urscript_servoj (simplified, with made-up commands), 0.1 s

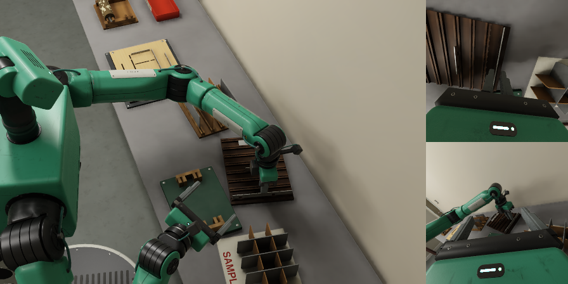R joints 17 41 -6 143 -122 52 26, 491 -155 291, 68 72 -10, 66 -67 -33, 110. L joints 76 16 -76 75 -106 96 56, 672 43 69, 0 0 -100, -1 -100 0, 15. Torso joints 579. Base. Camera 380 -934 1399, 9 66 -75, 99 -13 1
right: servoj([0.2946, 0.7112, -0.1066, 2.5022, -2.1261, 0.9010, 0.4603])
right: rq_move(0)
left: servoj([1.3187, 0.2753, -1.3205, 1.3080, -1.8575, 1.6776, 0.9717])
left: rq_move(221)
set_torso([0.579])
set_base([0.000, 0.000, 0.0000])

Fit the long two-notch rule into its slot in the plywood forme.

left: servoj([1.2980, 0.2761, -1.3326, 1.2986, -1.8721, 1.6522, 0.9639])
set_base([0.000, 0.000, -0.0001])
